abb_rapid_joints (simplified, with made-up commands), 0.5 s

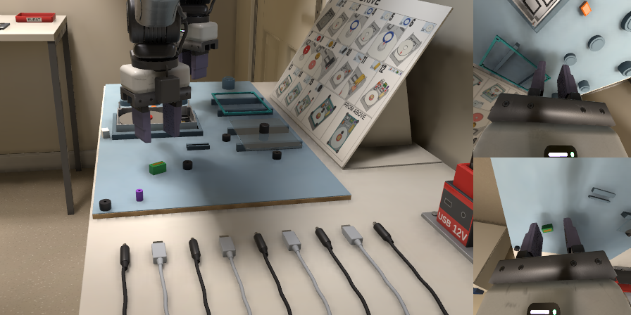R joints 8 31 -105 99 0 -68 -24, 13 -121 68, 0 0 -100, 80 60 0, 39. L joints -12 40 -74 107 -2 -65 -48, 40 176 92, 0 0 -100, -80 60 0, 24. Torso joints 672. Base. Camera 144 -859 347, 0 92 -40, 100 2 3
T_ROB_R: MoveAbsJ [7.7,30.9,-105.0,99.3,-0.1,-67.6,-23.9], v10, fine, tool0;
T_ROB_R: g_MoveTo 39.0;
T_ROB_L: MoveAbsJ [-11.8,40.4,-74.4,107.0,-2.0,-65.2,-48.0], v10, fine, tool0;
T_ROB_L: g_MoveTo 24.0;
Set_torso [671.7];
Set_base [0.0,0.0,0.0];

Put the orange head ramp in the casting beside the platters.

T_ROB_R: MoveAbsJ [8.6,33.5,-106.7,97.7,-0.9,-63.2,-26.8], v80, fine, tool0;
T_ROB_L: MoveAbsJ [-10.7,32.9,-88.2,97.2,-10.9,-64.3,-65.3], v200, fine, tool0;
Set_base [0.0,-0.1,0.0];
